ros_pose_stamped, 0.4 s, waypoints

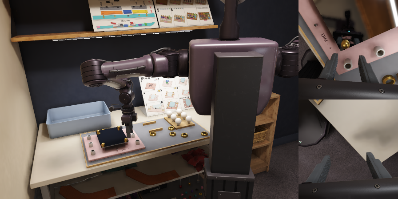R 425 -140 923, 0 0 -100, 99 -14 0, 69. L 215 450 871, 0 0 -100, 100 -3 0, 39. Base. Camera -869 168 1459, 93 14 -34, 14 -99 -4
right_pose: {position: {x: 0.4252, y: -0.1396, z: 0.9229}, orientation: {x: -0.756, y: -0.655, z: 0.000, w: 0.001}}
right_gripper: {position: 0.0692}
left_pose: {position: {x: 0.2152, y: 0.4501, z: 0.8707}, orientation: {x: 0.716, y: 0.698, z: 0.001, w: 0.001}}
left_gripper: {position: 0.0394}
base: {forward: 0.0000, left: 0.0000, turn_left: 0.000}

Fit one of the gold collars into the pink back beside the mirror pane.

right_pose: {position: {x: 0.4271, y: -0.1390, z: 0.9210}, orientation: {x: -0.755, y: -0.656, z: -0.001, w: 0.004}}
left_pose: {position: {x: 0.2958, y: 0.3888, z: 0.8541}, orientation: {x: 0.865, y: 0.502, z: 0.001, w: 0.000}}
left_gripper: {position: 0.0516}
base: {forward: -0.0002, left: -0.0001, turn_left: 0.001}
